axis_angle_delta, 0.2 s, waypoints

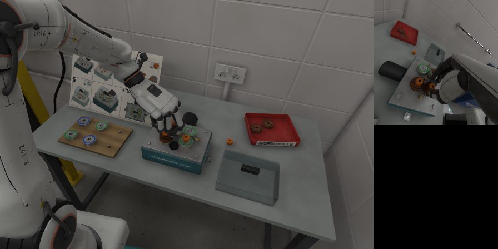R 492 -144 136, 0 -6 -100, -27 -96 6, 29, tips 21 41 176, 34 92 178, 9 92 178, -14 57 94, -30 55 84. Base. Camera -69 -294 699, 72 10 -68, 18 -98 4

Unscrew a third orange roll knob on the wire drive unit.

position: -0.1 0.2 -0.3; rotation: 0.02 0.03 -1.00 28.0; gripper: 2.9; thumb: 0.0 0.0 0.0; index: 0.0 0.0 0.0; middle: 0.0 0.1 0.0; ring: 0.0 0.0 -0.1; little: 0.0 0.0 0.0
